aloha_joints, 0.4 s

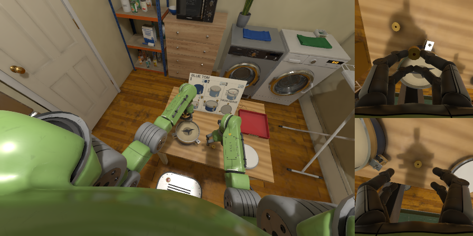R joints -8 -45 87 52 141 116 -135, 407 -153 885, 0 0 -100, 25 -97 0, 80, tips 19 -48 147, 18 48 147, -18 47 147, -18 -48 147. L joints -15 -5 77 18 36 -111 149, 531 77 903, 0 0 -100, 14 -99 0, 20, tips 19 18 146, 18 -18 146, -18 -6 142, -18 6 142. Torso joints 783. Base. Camera 98 16 1614, 49 13 -86, 26 -97 0
[-0.259, -0.081, 1.350, 0.321, 0.627, -1.931, 2.601, 0.16, 0.019, 0.018, 0.146, 0.018, -0.018, 0.146, -0.018, -0.006, 0.142, -0.018, 0.006, 0.142, -0.139, -0.778, 1.518, 0.909, 2.467, 2.025, -2.363, 0.63, 0.019, -0.048, 0.147, 0.018, 0.048, 0.147, -0.018, 0.047, 0.147, -0.018, -0.048, 0.147, 0.783, 0.000, 0.000, 0.000]

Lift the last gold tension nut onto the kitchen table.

[-0.093, -0.239, 1.408, 0.365, 0.588, -1.855, 2.678, 0.04, 0.019, 0.005, 0.140, 0.017, 0.002, 0.138, -0.018, 0.001, 0.139, -0.018, 0.000, 0.139, -0.357, -0.533, 1.351, 0.885, 2.431, 2.098, -1.581, 1.00, 0.019, -0.074, 0.147, 0.018, 0.074, 0.146, -0.018, 0.074, 0.146, -0.018, -0.074, 0.146, 0.783, 0.000, 0.000, 0.000]
